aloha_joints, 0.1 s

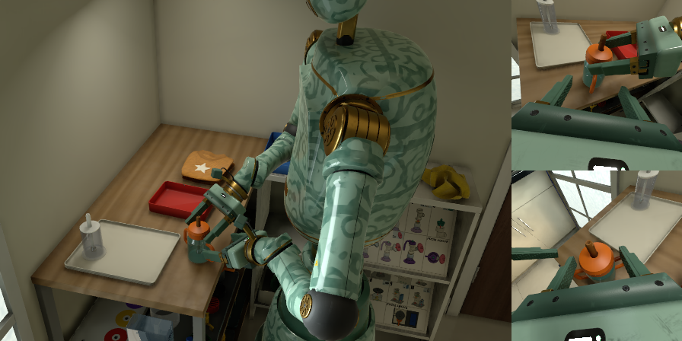R joints 11 21 -60 113 1 -53 47, 370 37 93, 65 54 -54, 64 -77 -1, 79. L joints 19 55 -82 125 -34 -40 -91, 307 94 90, 65 -60 -47, -68 -73 0, 85. Torso joints 364. Base. Camera 256 1029 909, -2 -85 -53, -100 -1 5
[0.337, 0.953, -1.426, 2.184, -0.586, -0.699, -1.582, 0.77, 0.185, 0.363, -1.042, 1.979, 0.021, -0.928, 0.828, 0.71, 0.364, 0.000, 0.000, 0.000]

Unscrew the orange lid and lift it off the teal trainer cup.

[0.270, 0.913, -1.358, 2.098, -0.829, -0.617, -1.439, 0.77, 0.224, 0.334, -1.042, 1.991, 0.171, -1.095, 0.813, 0.71, 0.364, 0.000, 0.000, 0.000]
